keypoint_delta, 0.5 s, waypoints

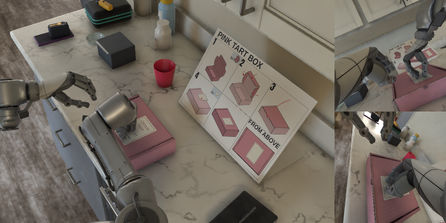R -130 897 804, 1 100 1, 7 -1 100, 12, tips 16 37 134, 25 65 135, 6 65 135, -11 65 131. L -237 818 861, 68 72 11, -64 67 -39, 16, tips 16 -35 135, 25 -67 136, 7 -67 136, -12 -67 131. Base. Camera 976, 0 71 70, 100 0 0

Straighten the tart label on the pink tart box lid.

R494504497499500493500500502t500498500i500499500m501500500r500500500 L497498504498504499504498503t500500500i500500500m500500500r500500500
